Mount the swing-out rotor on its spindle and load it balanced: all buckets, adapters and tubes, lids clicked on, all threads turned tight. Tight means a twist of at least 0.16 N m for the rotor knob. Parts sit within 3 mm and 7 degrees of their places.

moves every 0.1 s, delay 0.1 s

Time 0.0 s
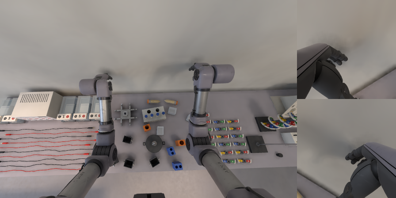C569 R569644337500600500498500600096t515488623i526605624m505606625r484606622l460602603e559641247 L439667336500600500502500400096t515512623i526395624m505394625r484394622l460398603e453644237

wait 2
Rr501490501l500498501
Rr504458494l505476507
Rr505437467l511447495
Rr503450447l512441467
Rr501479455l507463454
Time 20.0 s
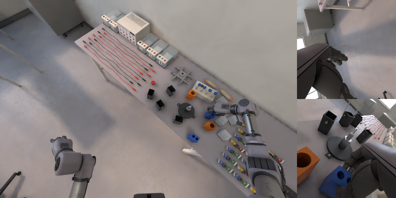C569 R615710305499600500410499543037t515519624i523571625m505571625r488543555l472540551e610635228 L386668239432564463525473407096t515512623i526395624m505394625r484394622l460398603e424639155

Rt501500500i500501500m500501500
Rt500499500i500501500m500501500
Rt500496500i500504500m500504500
hold
Rt500498500i500504500m500503500r500499502l500499502
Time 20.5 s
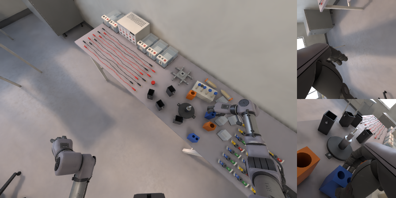C569 R615710304499600499410500543042t516517624i523574625m505574625r488543555l472540551e610635228 L386668239432564463525473407096t515512623i526395624m505394625r484394622l460398603e424639155

Rt500501500i500502500m500502500r500499505l500499504
R499496500r500499505l500499504
R499489500r500499505l500499505
R490483498500499500500t499497500i500503500m500503500r500499505l500499504
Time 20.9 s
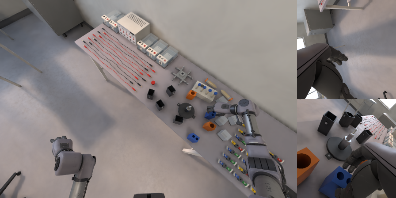C569 R615709305499600500410499543045t516517624i523577625m505577625r488542560l473539555e610635227 L386668239432564463525473407096t515512623i526395624m505394625r484394622l460398603e424639155

R475480496500498500500t499493500i501507500m500507500r500499504l500499504
R457484493500496500500t500490500i501509500m500510500r500499503l500499502
R445492491500496500500t500489500i501510500m500510500
R438497490500495500500t500493500m500507500
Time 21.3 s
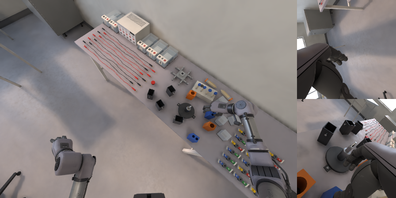C569 R603702302500600500408500539061t515509624i524585626m505585625r489541565l473538559e612635220 L386668239432564463525473407096t515512623i526395624m505394625r484394622l460398603e424639155

R436499489500495500500
R438499490500495500500
R439499490500495501500
R440499490500495501500
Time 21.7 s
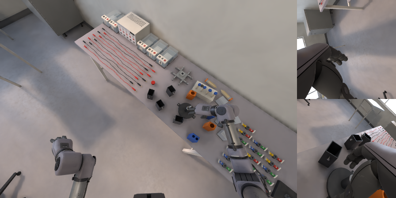C569 R577702298500600500406500533071t515504624i524590625m505590625r489540566l473538559e600645213 L386668239432564463525473407096t515512623i526395624m505394625r484394622l460398603e424639155

R444499491500496500500
R455499493500497500500
R469500495500497500500
R484500497
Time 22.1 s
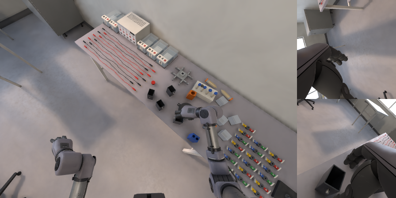C569 R556701294500600500404500528071t515504624i524590625m505590625r489540566l473538559e579654210 L386668239432563463525473407096t515512623i526395624m505394625r484394622l460398603e425639155

R493500499
hold
hold
hold
R501505500
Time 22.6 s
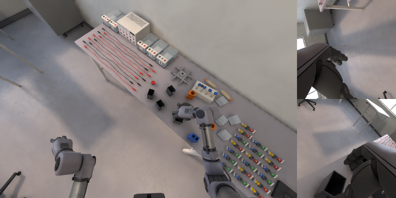C569 R553701293500600500404500526071t515504624i524590625m505590625r489540566l473538559e574655210 L386668239432564463525473407096t515512623i526395624m505394625r484394622l460398603e424639155

R501511500
R500519500
R500523500
R501521500
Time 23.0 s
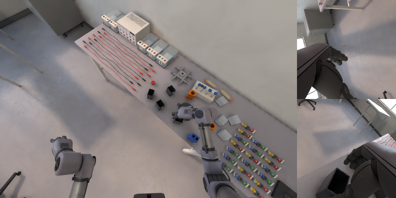C569 R553707293500600500404500526071t515504624i524590625m505590625r489540566l473538559e573655210 L386668239432564463525473407096t515512623i526395624m505394625r484394622l460398603e424639155

R501515500t500502500i500499500m500498500
Rt500505500i500495500m500495500
Rt500505500m500495500
R500500500t500505500i500495500m500495500
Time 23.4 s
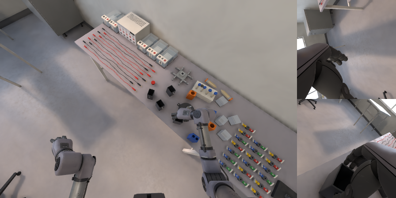C569 R553712293500600500404500526065t515507624i524587625m505587625r489540566l473538559e572655211 L386668239432564463525473407096t515512623i526395624m505394625r484394622l460398603e424639155

Rt500504500i500495500m500495500
Rt500504500i500495500m500495500
Rt500504500i500495500m500495500
Rt500501500i500499500m500499500
Rt500509499i500496499m500497499r500500499l500500499
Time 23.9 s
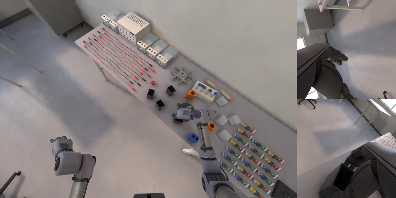C569 R553712293500600500404500526056t515510625i524581626m505581625r489540566l473538559e572655211 L386668239432564463525473407096t515512623i526395624m505394625r484394622l460398603e424639155

Rt501518498i499493499m500493498r500500497l500500497
R500499500t501523497i499490499m500490498
R499493501r500500497l500500498
R496486503t502523497i499487499m500488498r500500497l500500498
R485479510l500500498
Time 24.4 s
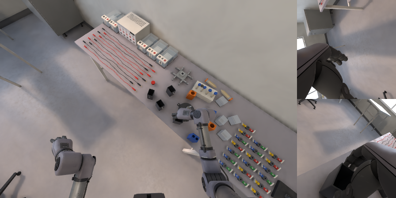C569 R553711293500600500404500526053t514513624i524581625m505581625r489540562l473538556e572655211 L386668239432564463525473407096t515512623i526395624m505394625r484394622l460398603e424639155

R473477518500501500500r500500497l500500498
R463484525500502500500
R462496525i499489498r500501497l500501498
R472507517500501500500
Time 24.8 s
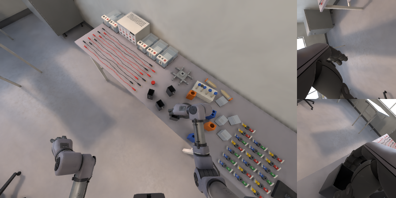C569 R544704300500600500404500528052t514512625i523580625m505580625r489540559l473538554e561656216 L386668239432564463525473407096t515512623i526395624m505394625r484394622l460398603e424639155

R488512507
R499509501t503523496i499489499r500501499l500501498
hold
hold
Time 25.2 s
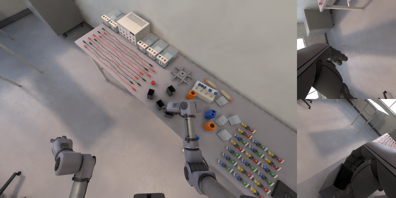C569 R537707304500600500404500529052t515512625i523580625m505580625r488542557l473539552e553656221 L386668239432564463525473407096t515512623i526395624m505394625r484394622l460398603e424639155

R500500500
R500501500
R500506500
R500510500499500499500
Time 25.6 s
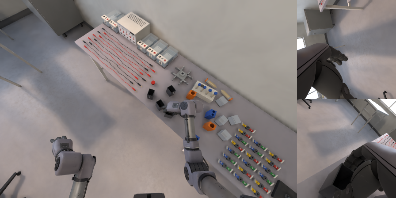C569 R536707304500600500404500529052t515513625i524580625m505580625r488542556l472539551e553656221 L386668239432564463525473407096t515512623i526395624m505394625r484394622l460398603e424639155

R500512500
R500509500
R500505500
hold
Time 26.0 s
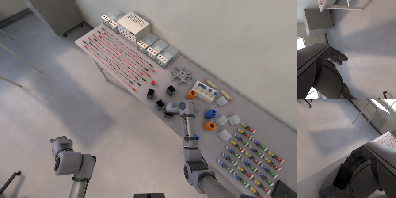C569 R536712304501600499404501529052t515513625i524580625m505580625r488542556l472539551e553656222 L386668239432564463525473407096t515512623i526395624m505394625r484394622l460398603e424639155

hold
R500501500t501517498i499491499m500491498l500501500
Rt500506500i500497500m500497500
Rt500499500i500501500m500501500l500499500
Rl500499500
Ri500501500m500501500
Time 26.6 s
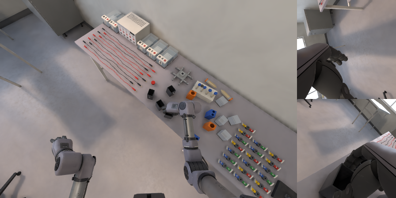C569 R537712304501600499404501529055t515511625i524581625m505581625r488542556l472539551e553656222 L386668239432564463525473407096t515512623i526395624m505394625r484394622l460398603e424639155

Rt500499500i500501500m500501500
Rt500498500i500503500m500503500
Rt500495500i500505500m500505500r500499503l500499502
Rt500496500r500499505l500499504
Rt500498500i500502500r500498506l500500506
R500499500r500499505l500499505
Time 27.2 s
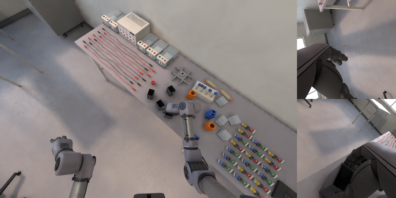C569 R537712304501600499404501529064t515507625i524586625m505586625r488541559l473538553e553656222 L386668239432564463525473407096t515512623i526395624m505394625r484394622l460398603e424639155

R499495500r500499504l500499504
R499489500t500501500r500500503
R500481500
R500475500l500500501
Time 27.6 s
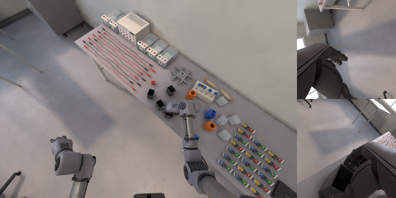C569 R536710304501600499404501529065t515506625i524587625m505587625r489540565l473537559e552656221 L386668239432564463525473407096t515512623i526395624m505394625r484394622l460398603e424639155

R500478501
R500484501
R500492500
hold
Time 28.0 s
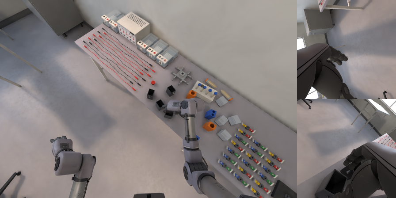C569 R536702304501600499404501529065t515507625i524587625m505587625r489540566l473537559e552656221 L386668239432564463525473407096t515512623i526395624m505394625r484394622l460398603e424639155

hold
hold
B503501500
B512505500
B525510500
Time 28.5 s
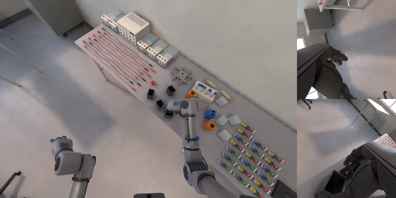C569 R536701304501600499404501529065t515507625i524587625m505587625r489540566l473537559e552656222 L386668239432564463525473407096t515512623i526395624m505394625r484394622l460398603e424639156

B538515500
B549520501
B556522501
B559524501
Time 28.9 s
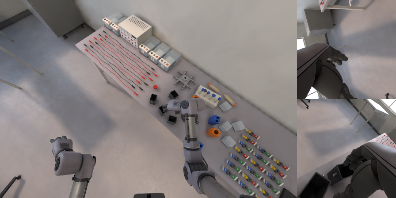C569 R537697305501600499404501529065t515507625i524587625m505587625r489540566l473537559e552651223 L386663242432564464524473407096t515512623i526395624m505394625r484394622l460398603e423634158

B561524501
B556523501
B552521500
B542517500
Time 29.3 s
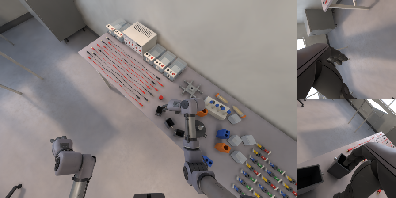C568 R536697306501600499405501530065t515507625i524587625m505587625r489540566l473537559e551652222 L385664243432564464523473407096t515512623i526395624m505394625r484394622l460398603e421635159

B531512500
B517507501
hold
hold
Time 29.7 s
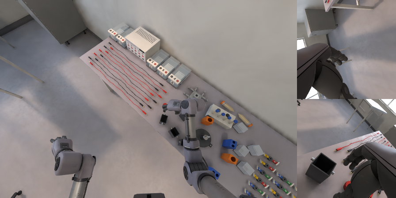C569 R539696305501600499404501530065t515507625i524587625m505587625r489540566l473537559e554651221 L388663241432564464524473407096t515512623i526395624m505394625r484394622l460398603e425634157

hold
hold
hold
hold
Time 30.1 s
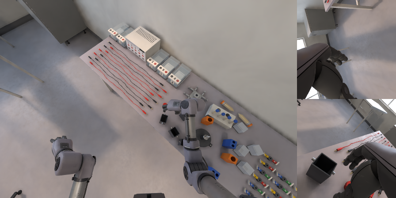C569 R539696304501600499404501530065t515507625i524587625m505587625r489540566l473537559e554651221 L388663240432564464524473407096t515512623i526395624m505394625r484394622l460398603e425634156

hold
R503492500
R508486499
R527487496500501500500
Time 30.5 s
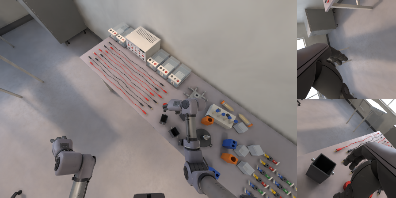C569 R540694304501600499404501529065t515507625i524587625m505587625r489540566l473537559e554651221 L388663240432564464524473407096t515512623i526395624m505394625r484394622l460398603e425634156

R547494492500503500500
R562500489500503500500
R566503488500503501500
R567503488500503501500
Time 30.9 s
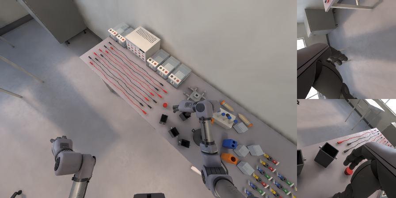C569 R559692300501600499405501533065t515507625i524587625m505587625r489540566l473537559e574650217 L388663240432564464524473407096t515512623i526395624m505394625r484394622l460398603e425634156

R567502489501504500500
R568503489501504500500
R567503488500504501500
R564503489500503501500
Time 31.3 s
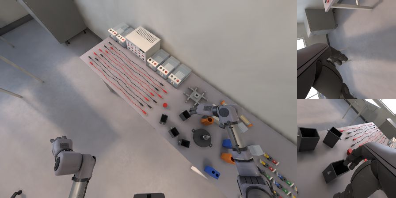C569 R587694296501600500407500537065t515507625i524587625m505587625r489540566l473537559e605638210 L388663240432564464524473407096t515512623i526395624m505394625r484394622l460398603e425634156

R558502490501503500500
R543502493
R528502495500501500500
R513501498500501500500
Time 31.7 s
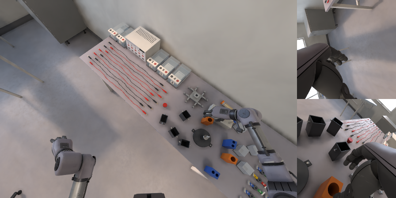C569 R608694292500600501409500541065t515507625i524587625m505587625r489540566l473537559e622623208 L388663240432564464524473407096t515512623i526395624m505394625r484394622l460398603e425634156

hold
hold
hold
hold
hold
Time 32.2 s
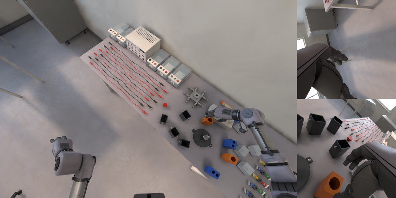C569 R610694292500600501409500541065t515507625i524587625m505587625r489540566l473537559e623621208 L388663240432564464524473407096t515512623i526395624m505394625r484394622l460398603e425634156

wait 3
R499506499
R499512498
R500520498
R501523499
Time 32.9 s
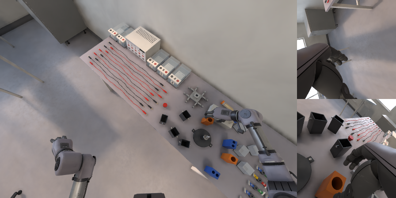C569 R610698291500600501409500541065t515507625i524587625m505587625r489540566l473537559e622623208 L388663240432564464524473407096t515512623i526395624m505394625r484394622l460398603e425634156

R500521500
R500516499t500501500i500499500m500498500
R500508500t500504500i500495500m500495500
R500503500m500495500
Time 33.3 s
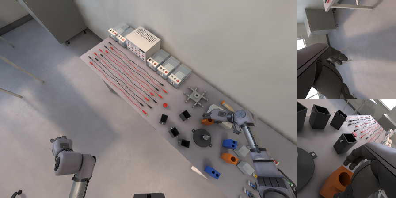C569 R610706291500600501409500541063t515507625i524586625m505586625r489540566l473537559e617629210 L388663240432564464524473407096t515512623i526395624m505394625r484394622l460398603e425634156

Rt500504500i500495500m500495500
Rt500504500i500495500m500495500
Rt500504500i500495500m500495500
Rt500504500i500495500m500495500
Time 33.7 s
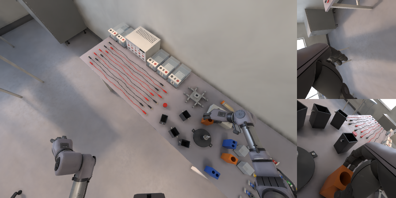C569 R610706291500600501409500541051t515512625i523579625m505579625r489540566l473537559e616629210 L388663240432564464524473407096t515512623i526395624m505394625r484394622l460398603e425634156

Rt500504500i500495500m500495500
Rt500502500i500499500m500499500
Rt500509499i500497500m500497499r500500499l500500499
Rt501516498i500494499m500494498r500500497l500500497
Rt501518497i499492498m500492497
R500499500t501519497i499490498m500490497r500500497l500500497
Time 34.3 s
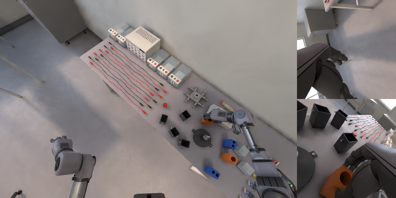C569 R610706291500600501409500541046t515515624i523576626m505576625r489540564l473537557e616629210 L388663240432564464524473407096t515512623i526395624m505394625r484394622l460398603e425634156

R499493500m500490498r500500497l500500498
R497487502l500500498
R488480508r500500497l500500498
R477477515
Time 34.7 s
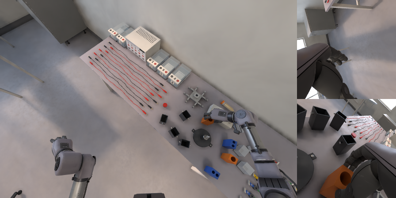C569 R609703291500600501409500541046t515515624i523576625m505576625r489540560l473537555e617628209 L388663240432564464524473407096t515512623i526395624m505394625r484394622l460398603e425634156

R468484521499499500500t502519497r500501497l500501498
R466497522
R476507515500499500500
R489511506r500501499l500501499
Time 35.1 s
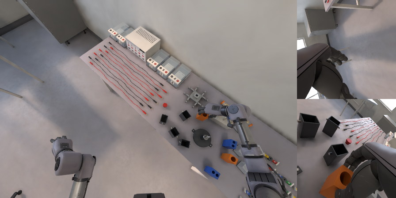C569 R596698300500600500409500541046t515515624i523576625m505576625r488541557l473538553e611633213 L388663240432564464524473407096t515512623i526395624m505394625r484394622l460398603e425634156

R499509501
hold
Rr500501499l500501499
hold
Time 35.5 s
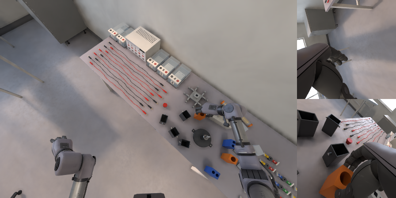C569 R595701300500600500408500540046t515515624i523576625m505576625r488543556l472540551e607636215 L388663240432564464524473407096t515512623i526395624m505394625r484394622l460398603e425634156

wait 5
R501505499
R501510499501499500500
R500512499
R499510500
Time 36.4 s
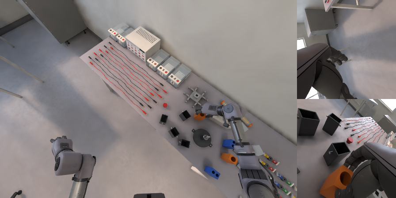C569 R596703300500600501408500540046t515515624i523576625m505576625r488543556l472540551e606637216 L388663240432564464524473407096t515512623i526395624m505394625r484394622l460398603e425634156

R500506500
hold
hold
hold
